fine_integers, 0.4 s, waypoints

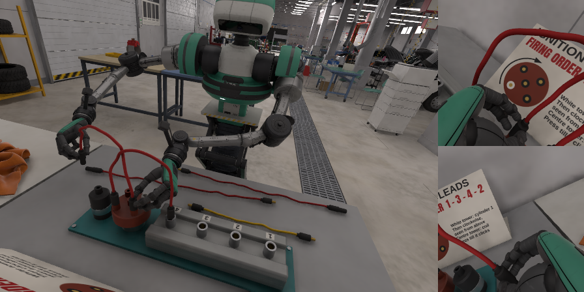R 552 -361 135, 36 78 -51, 91 -42 -1, 12, tips 16 34 124, 24 61 125, 7 61 125, -10 43 56, -22 42 51. L 647 -91 122, 74 -51 -43, -57 -82 -1, 13, tips 23 -35 122, 26 -65 126, 6 -61 124, -10 -43 56, -22 -42 51. Base. Camera 988 177 523, -86 -19 -48, -28 95 11
55226,-36062,13520,-19762,-12550,-11229,1246,1607,3370,12411,2420,6139,12538,682,6094,12474,-1043,4278,5596,-2187,4180,5077,64675,-9053,12190,23142,-7308,14574,1299,2304,-3537,12221,2649,-6538,12583,576,-6134,12355,-1008,-4321,5574,-2186,-4182,5118,0,0,0

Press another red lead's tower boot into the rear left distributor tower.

55127,-36033,13592,-19757,-12560,-11242,0,1934,5772,11413,2181,4821,12044,540,4911,11964,-1013,4246,5600,-2091,4007,5255,62379,-7399,16951,23125,-7291,14590,2213,1844,-2877,12408,2460,-6702,12570,576,-6573,12455,-1006,-4157,5937,-2140,-4033,5427,-40,55,4
